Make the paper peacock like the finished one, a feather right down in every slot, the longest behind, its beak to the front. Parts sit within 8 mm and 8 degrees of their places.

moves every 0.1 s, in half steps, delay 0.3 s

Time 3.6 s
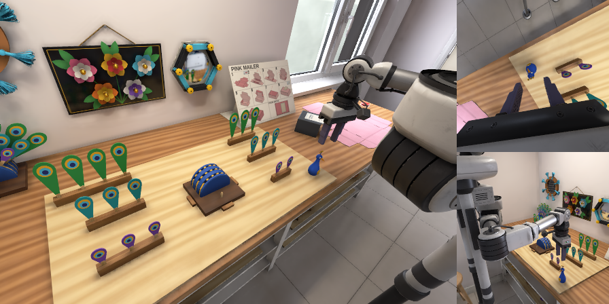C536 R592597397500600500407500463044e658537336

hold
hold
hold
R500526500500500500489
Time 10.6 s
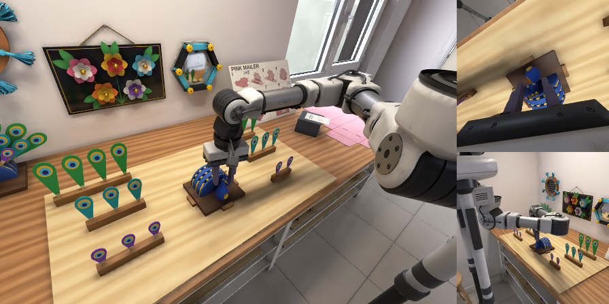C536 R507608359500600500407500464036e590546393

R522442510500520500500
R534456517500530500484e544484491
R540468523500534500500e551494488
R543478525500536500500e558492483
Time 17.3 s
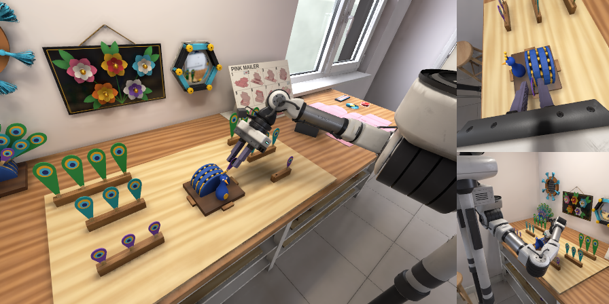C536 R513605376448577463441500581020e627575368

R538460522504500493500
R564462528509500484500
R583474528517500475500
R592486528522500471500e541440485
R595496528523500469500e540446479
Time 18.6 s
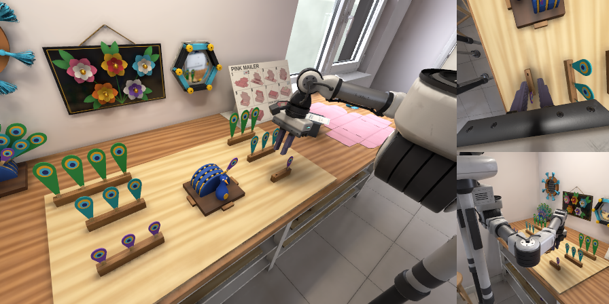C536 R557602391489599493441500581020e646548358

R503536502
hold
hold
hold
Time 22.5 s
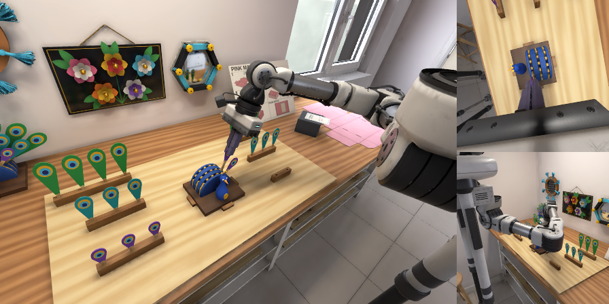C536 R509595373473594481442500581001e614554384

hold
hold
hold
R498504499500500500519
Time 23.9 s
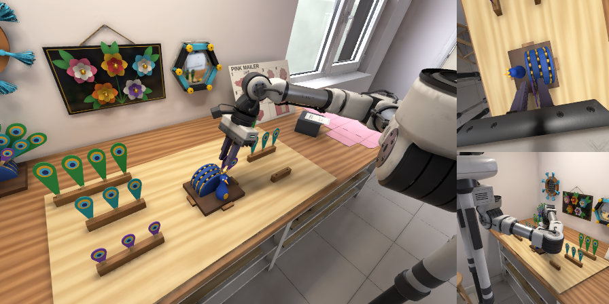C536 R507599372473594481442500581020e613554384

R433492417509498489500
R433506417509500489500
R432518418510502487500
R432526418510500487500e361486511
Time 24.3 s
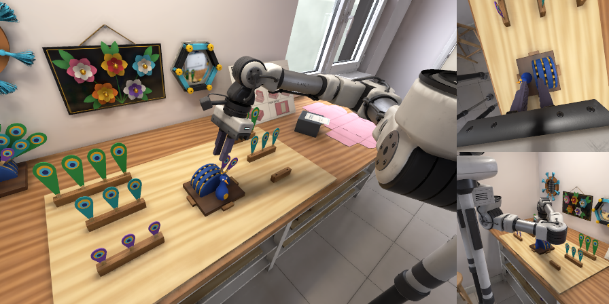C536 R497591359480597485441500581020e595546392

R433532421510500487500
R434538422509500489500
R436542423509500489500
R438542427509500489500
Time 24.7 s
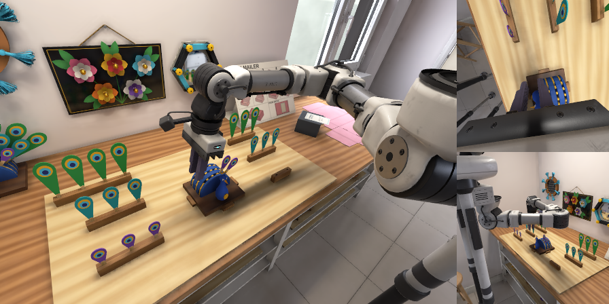C536 R485595344488599491441500581020e565541394

R441544431506500490500
R455548446505500491500
R475554471
R493544491
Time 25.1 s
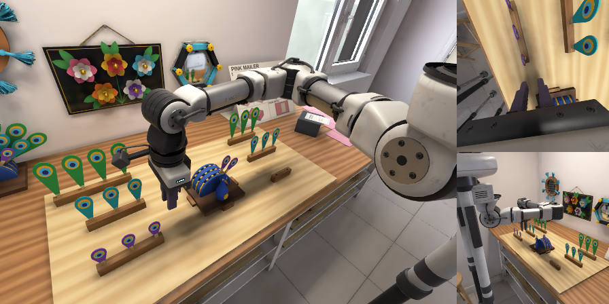C536 R472604328497600498441500581020e538542387

R500522500
R500504500
hold
hold
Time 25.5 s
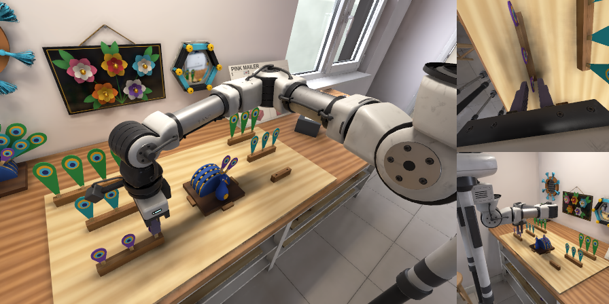C536 R467613323500600500441500581020e532546384

R500500500500500500480
hold
hold
hold
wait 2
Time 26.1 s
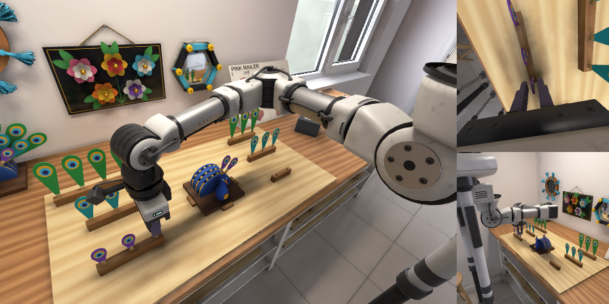C536 R467613322500600500441500581015e532546384

R500482500
R500450500
R506432510506500494500
R513438529514500485500
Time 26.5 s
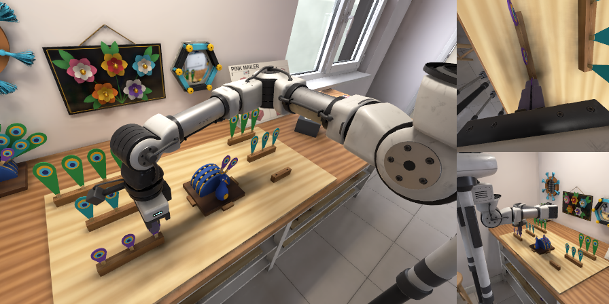C536 R467613322500600500441500581001e532545384

R520456542519500476500
R525470552520500470500
R529482557520500470500e487454490
R532490560522500471500e486434485
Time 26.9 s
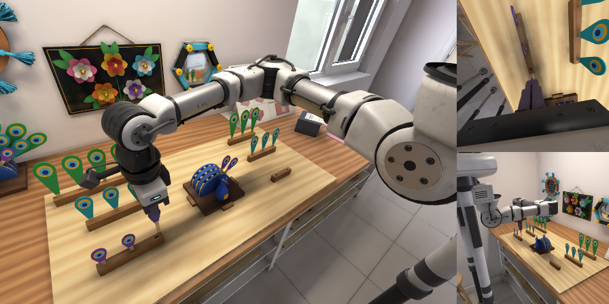C536 R470600328510599508441500581001e530535384

R533496563522500471500e486422480
R533500563522500471500e486436480
R533504563521500473500e484446477
R532506560521500473500e483468481
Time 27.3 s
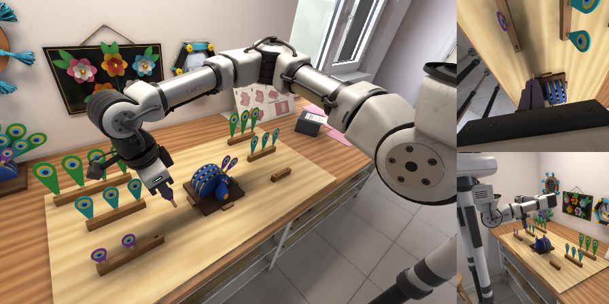C536 R475598338528594521441500581001e527523381

R526506550517500475500e485488486
R521506540514500480500
R513506526509500489500
R506504510505500496500
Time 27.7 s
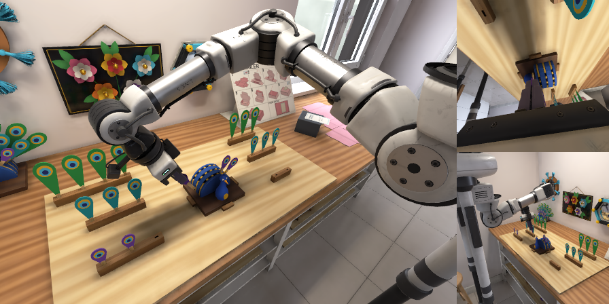C536 R483598352548581534441500581001e524516377

hold
hold
R510512506
R520526514
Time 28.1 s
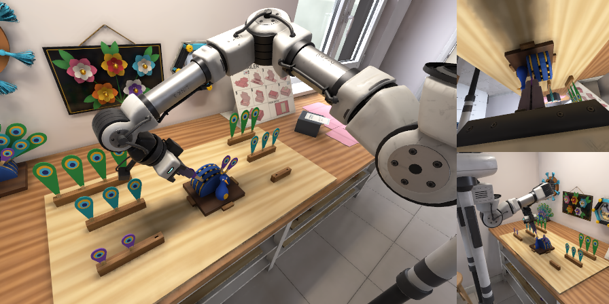C536 R484599356552577538441500581001e523516376

R522532518
R518528513
R511516509
hold
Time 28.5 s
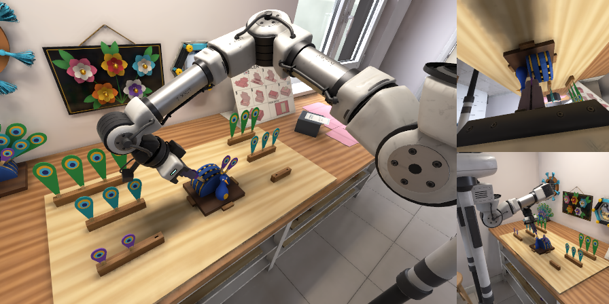C536 R487603358552577538441500581001e525518378

hold
R502502501500500500519
hold
hold
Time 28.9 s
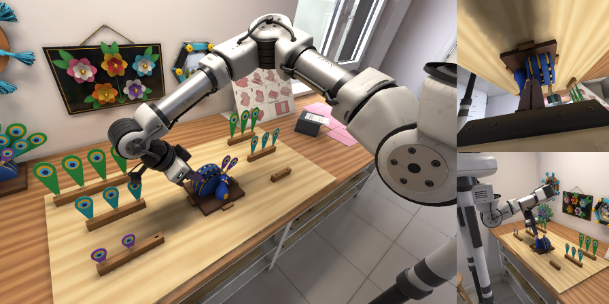C536 R488605359552577538441500581001e526518379

hold
hold
hold
R491488492
R475468479497500501500
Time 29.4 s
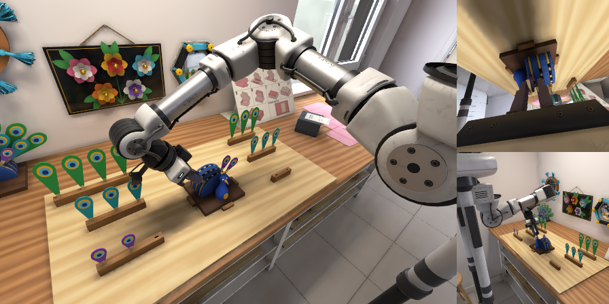C536 R489606359552577538441500581020e526518379

R460460458492500509500
R449466437485500521500
R445480424481500528500
R443492420478500529500
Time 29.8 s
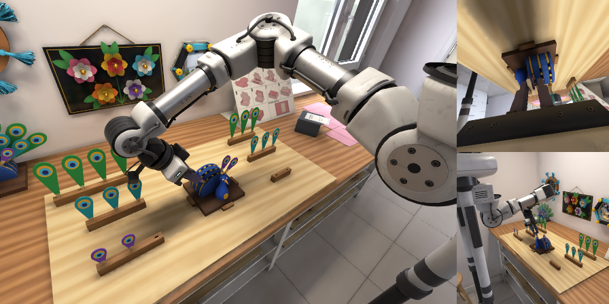C536 R485601356551578537441500581020e524516377

R444502418477500531500
R444508418477500531500
R444514418477500531500
R443522420477500531500
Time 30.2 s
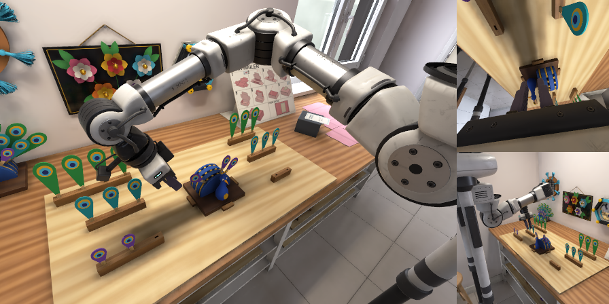C536 R472598338532592523441500581020e522517376

R447530425477500531500
R451540430478500529500
R464548447484500523500
R481556473
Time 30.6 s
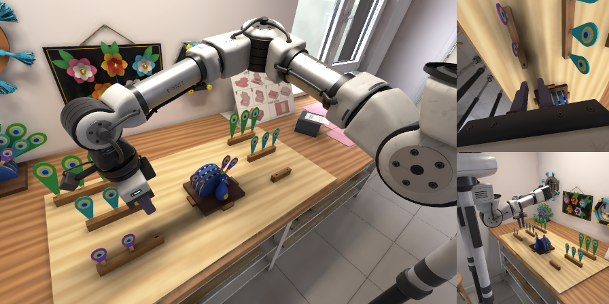C536 R462601323513599510442500581020e519523375

R493546491497500505500
R500524500
hold
hold
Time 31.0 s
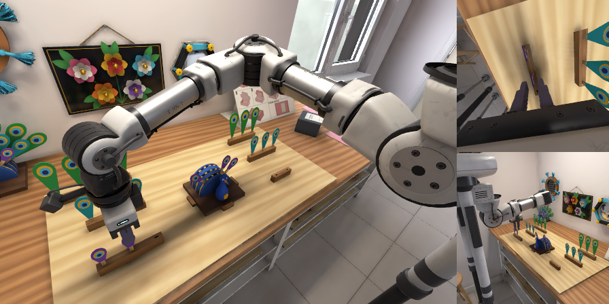C536 R455613314500600500442500581020e517530375

hold
R500500500500500500480
hold
hold
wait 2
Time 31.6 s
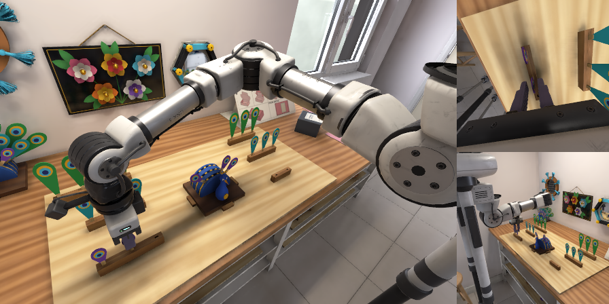C536 R456613314500600500442500581020e517530375

hold
R500482500
R500450500
R513436517502500497500
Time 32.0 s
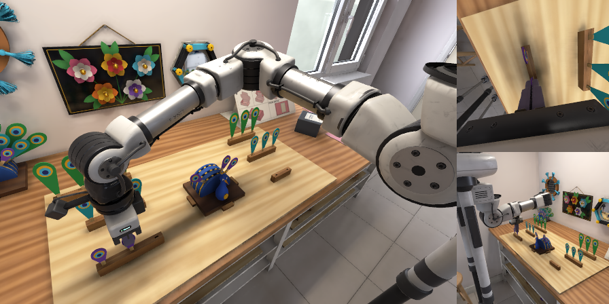C536 R456613314500600500442500581001e517530375

R541446545506500490500
R562462569511500485500
R570472578512500484500
R572478579512500484500
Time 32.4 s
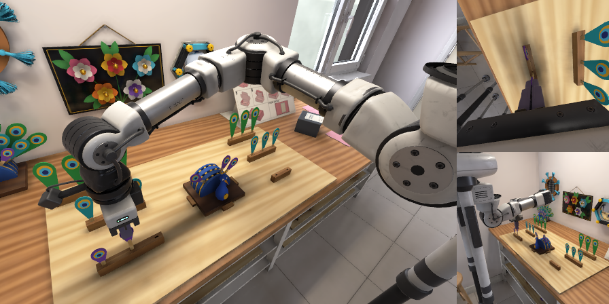C536 R458604316501600501442500581001e522524377

R571480581510500483500
R570482583509500484500
R569484584511500485500
R565486582512500484500
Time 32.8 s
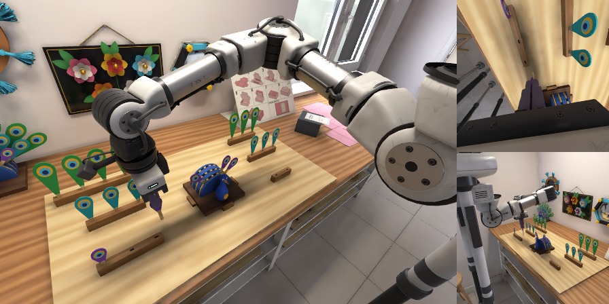C536 R472598333512599509442500581001e534517383

R559488581512500484500
R547492574509500489500
R531496562504500493500
R515498541503500495500
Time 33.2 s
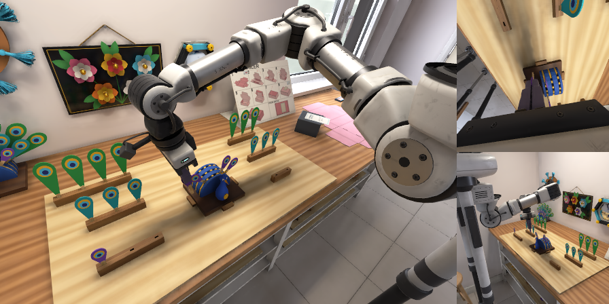C536 R486594350523596517441500581001e547511387

R505498519
hold
R500500500
hold
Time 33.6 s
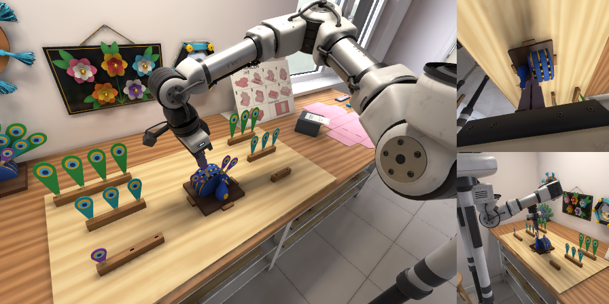C536 R492593361528594520441500581001e552510388

R502510501e504512500
R505524503
R508534507
R509534508
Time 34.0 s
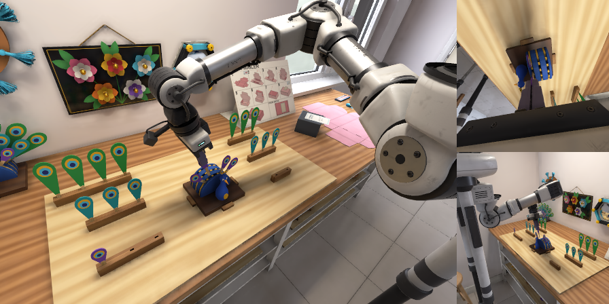C536 R492594362528594520441500581001e553511388

R509528505
R503514502
hold
hold
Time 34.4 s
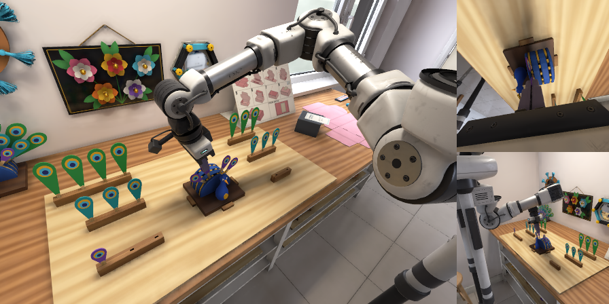C536 R494601363528594520441500581001e553514389

R502504501500500500519
hold
hold
hold
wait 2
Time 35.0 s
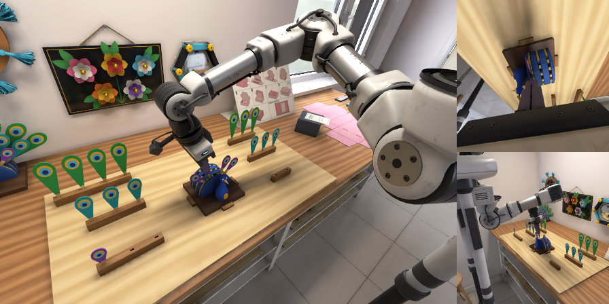C536 R494601363528594520441500581004e553514389

R492486493499500502500
R481462482
R460454461498500503500
R441470435493500508500
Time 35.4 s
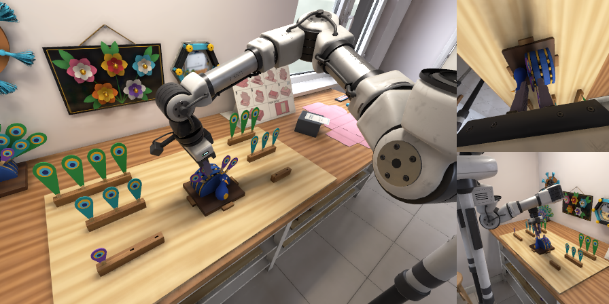C536 R494600363527594520441500581020e553514389

R427490418491500511500
R423500411490500513500
R423506411490500513500
R423512411490500513500
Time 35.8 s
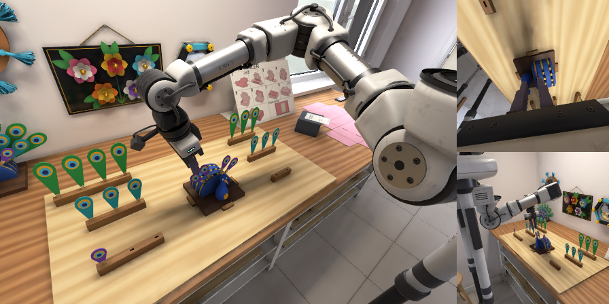C536 R481594348522596516441500581020e544513386

R424518412492500514500
R424520412491500516500
R425524414489500515500
R425530414489500515500
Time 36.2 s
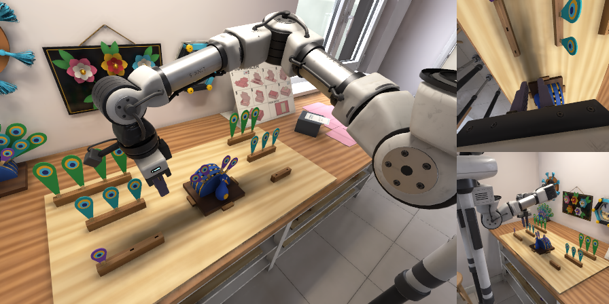C536 R464597329513599509442500581020e528518379

R429536419490500513500
R433542424493500512500
R450548443494500510500
R472554469
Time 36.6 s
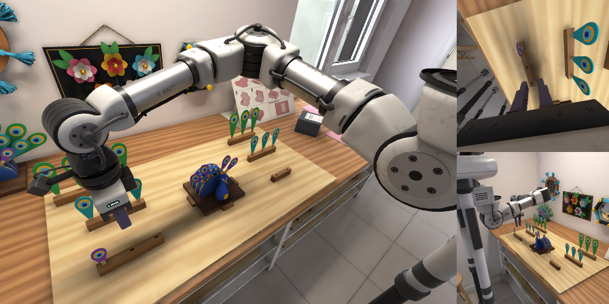C536 R449603312504600502442500581020e514525371

R491546492
R498524499
hold
hold
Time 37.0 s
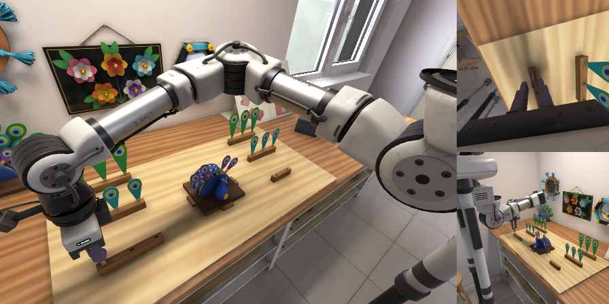C536 R444612306501600500442500581020e507532365

hold
R500500500500500500480
hold
hold
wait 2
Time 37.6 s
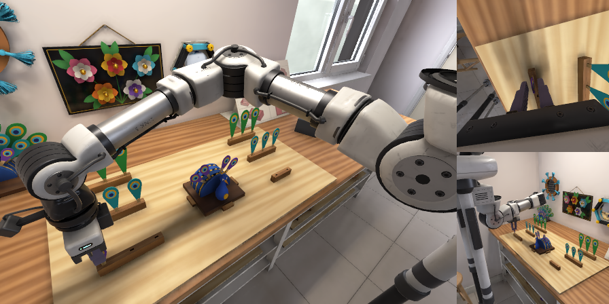C536 R444613306500600500442500581020e507532365

hold
R500482500
R500450500
R516434516
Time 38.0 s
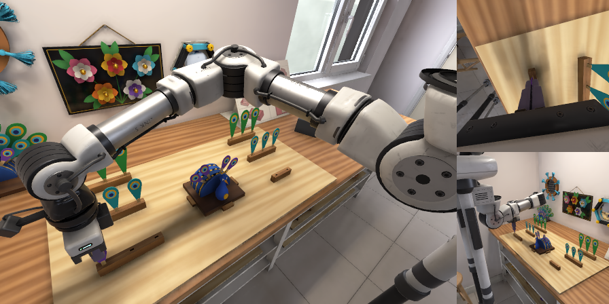C536 R444613306500600500442500581001e507532365

R545442542
R567458564
R576470572
R579478574
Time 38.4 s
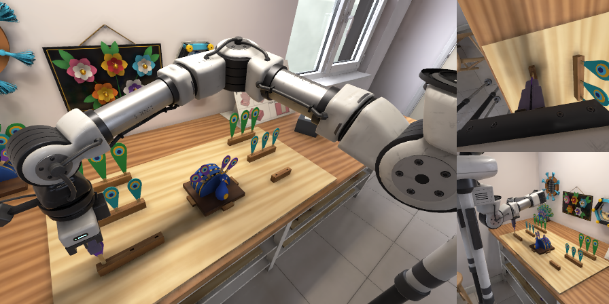C536 R448602309500600500442500581001e512525370

R581482575
R581484575
R581486575
R580488577
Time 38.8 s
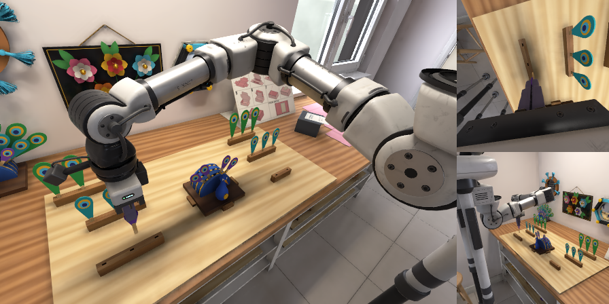C536 R464597325500600500442500581001e532520382

R580490577e613494529
R577490578e612498522
R576490579e613498513
R571492581
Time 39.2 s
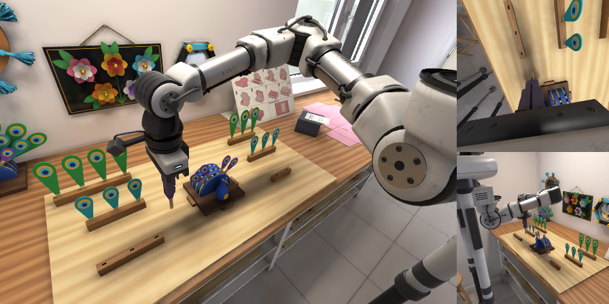C536 R481594341499600500442500581001e555517390

R564494581
R551496576
R532498565
R516500544
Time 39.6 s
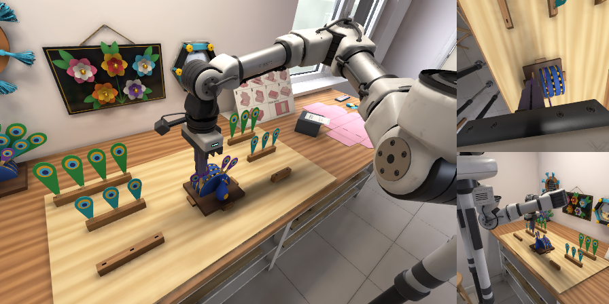C536 R496592358499600500442500581001e578517392

R507500520
R501500505
hold
hold
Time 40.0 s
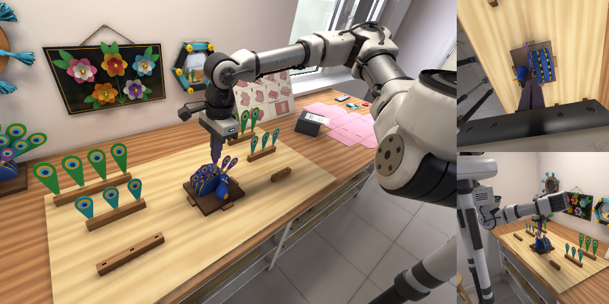C536 R501592367500600500442500581001e587518391

R498516499501500498500
R496532500
R496538500
R500534500
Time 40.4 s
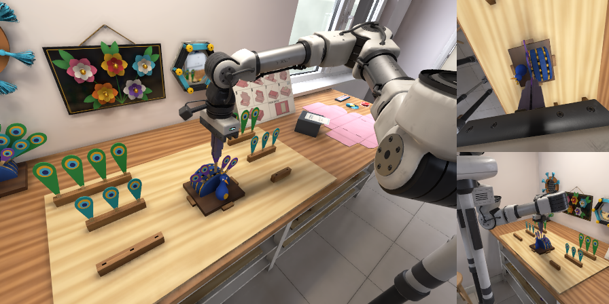C536 R501594368501600500442500581001e586518391

R500520500
R500508500
R500504500
hold
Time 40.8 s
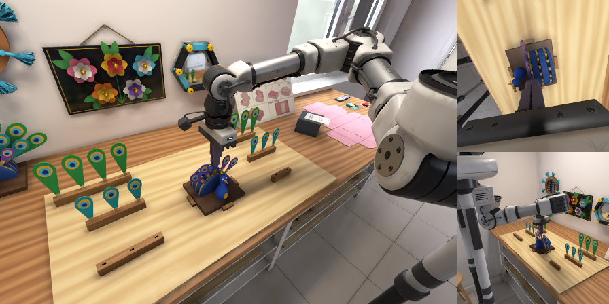C536 R500599368501600500442500581001e584521392

R500504500500498500519
hold
hold
hold
R500494500
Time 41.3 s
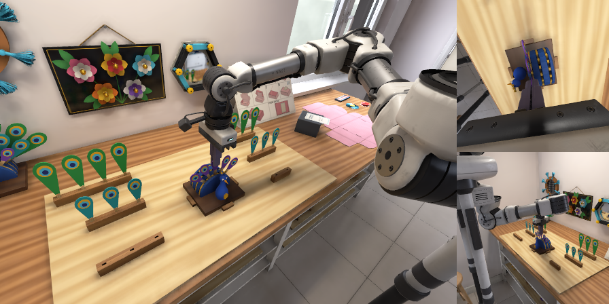C536 R500599368501600500441500581008e584521392

R504472505
R513450514
R534450541501502498500
R555466569502502497500
